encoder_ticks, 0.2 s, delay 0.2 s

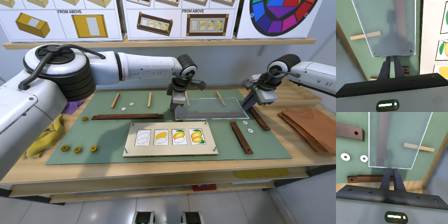R joints 95 56 -99 82 -100 73 -65, 589 -407 35, 27 -11 -96, 96 5 27, 12. L joints 99 -5 -108 61 -91 78 -23, 580 -23 36, 27 13 -95, -96 0 -28, 13. Torso joints 272. Base. Head 0 46. Camera 151 0 442, 70 0 -72, 0 -100 0
3124,2688,918,2978,914,2883,1312,12,3173,1995,820,2740,1015,2936,1784,13,272,0,0,2048,2049,2568

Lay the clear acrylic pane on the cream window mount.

3158,2697,934,3024,925,2929,1336,12,3214,2036,840,2811,1030,2956,1803,13,272,0,0,2048,2048,2568
